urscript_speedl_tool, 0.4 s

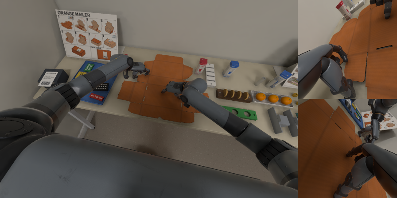R 141 656 416, 8 97 25, -88 -5 47, 68, tips 17 -12 122, 29 102 125, 6 44 75, -13 40 67. L -52 666 574, 7 99 12, -91 12 -41, 30, tips 15 -14 108, 27 -77 109, 6 -44 75, -13 -40 67. Base. Camera 673, 0 87 50, 100 0 0

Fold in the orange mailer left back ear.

speedl(in_tool([0.000, 0.000, 0.000, 0.00, 0.00, 0.00]), a=5) # right
rq_move(113) # right
set_thumb([0.000, -0.002, 0.001]) # right
set_index([0.000, 0.000, 0.000]) # right
set_middle([0.000, 0.000, 0.000]) # right
set_ring([0.000, 0.000, 0.000]) # right
speedl(in_tool([-0.013, 0.023, 0.013, 0.00, 0.00, 0.00]), a=5) # left
rq_move(181) # left
set_thumb([0.003, -0.001, -0.001]) # left
set_index([0.000, 0.000, 0.000]) # left
set_middle([0.000, 0.000, 0.000]) # left
set_ring([0.000, 0.000, 0.000]) # left
set_base([0.000, 0.000, -0.002])
